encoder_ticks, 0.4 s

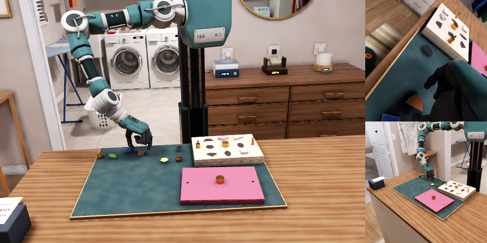R joints 28 88 -77 103 132 -35 -101, 296 -339 930, 0 0 -100, 25 97 0, 30, tips 15 16 124, 15 78 126, 7 43 74, -10 40 66, -21 39 60. Torso joints 883. Base. Camera 1405 -462 1495, -89 24 -39, 27 96 -4
2363,3047,1177,3218,3549,1655,897,30,15,16,124,15,78,126,7,43,74,-10,40,66,-21,39,60,883,0,0,2048

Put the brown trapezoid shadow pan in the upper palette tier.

2352,3024,1172,3193,3560,1668,878,21,15,22,124,15,69,126,7,43,74,-10,40,66,-21,39,60,883,0,0,2048
